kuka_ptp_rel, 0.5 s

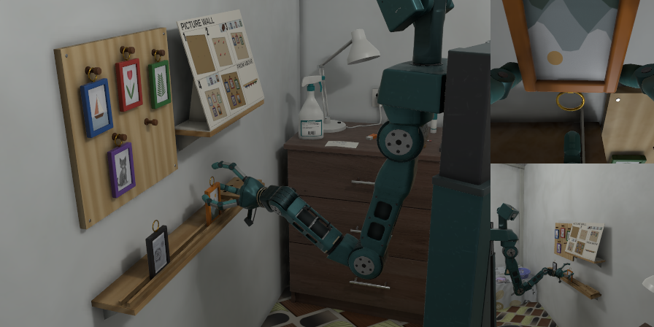R joints -23 6 120 -39 -56 -29, 598 162 885, 89 42 17, -45 75 50, 94, tips 0 -58 152, 47 27 152, -46 26 152. Torso joints 455. Base. Camera -629 1132 1473, 71 -63 -32, -67 -74 -4

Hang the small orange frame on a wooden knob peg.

PTP_REL {A1 -0.18, A2 1.04, A3 3.17, A4 1.44, A5 -3.40, A6 -2.92}
GRIP(70.0)
SET_thumb({thumb_x 0.0, thumb_y 3.1, thumb_z 0.1})
SET_index({index_x -2.0, index_y -1.7, index_z 0.1})
SET_middle({middle_x 2.3, middle_y -1.5, middle_z -0.3})
